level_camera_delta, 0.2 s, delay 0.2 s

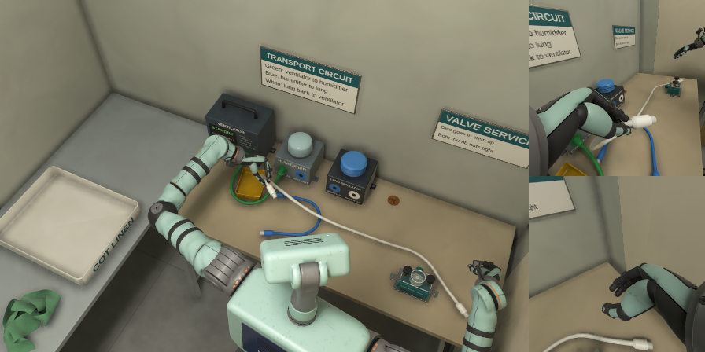R 600 1367 681, -26 66 71, 97 17 20, 23, tips 13 22 104, 20 57 106, 5 57 105. L -29 1338 995, 39 76 -52, -86 10 -50, 5, tips 13 -26 106, 20 -42 105, 5 -44 106. Base. Camera 1569, -2 80 60, 100 3 0

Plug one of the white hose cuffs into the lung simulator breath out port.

R500500500500500500499t500500500i500500500m500500500 L458446496491466495495t502477492i497507497m499507496 B500500500
